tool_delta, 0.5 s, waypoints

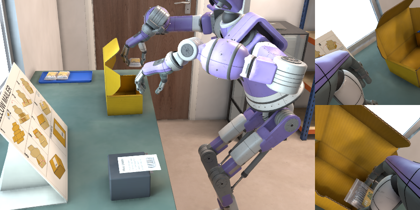R -87 505 1465, 0 100 0, -99 0 -14, 43, tips 15 16 124, 21 74 125, 4 74 125, -13 74 121. L -12 486 1134, -14 97 20, 97 17 -19, 35, tips 15 -22 124, 21 -71 125, 4 -72 125, -13 -72 122. Base. Camera 1480, 1 44 90, 100 -2 0

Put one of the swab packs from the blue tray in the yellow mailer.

R630553538500500497485t500510499i500494499m500498499r500499500 L500500500500500500501t500499500m500500500 B500500500
